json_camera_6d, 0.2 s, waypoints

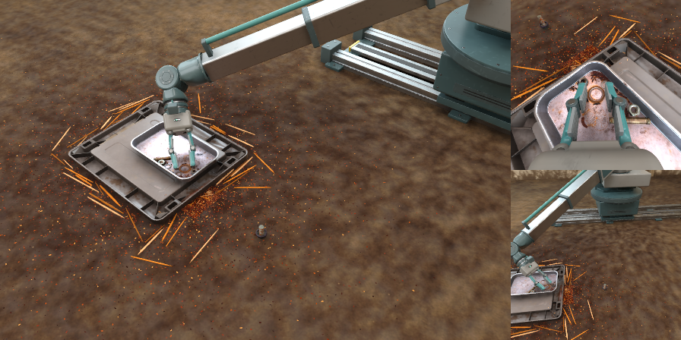R -187 -20 1267, 17 97 -18, -98 15 -10, 30. Camera 898, -4 -72 -69
{"arm": {"position": [-0.187, -0.020, 1.267], "rotation": [0.071, -0.194, -0.978, -0.984, 0.149, -0.101], "gripper": 0.030}}

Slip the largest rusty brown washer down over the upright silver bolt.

{"arm": {"position": [-0.188, -0.035, 1.252], "rotation": [0.073, -0.193, -0.979, -0.984, 0.147, -0.102], "gripper": 0.025}}
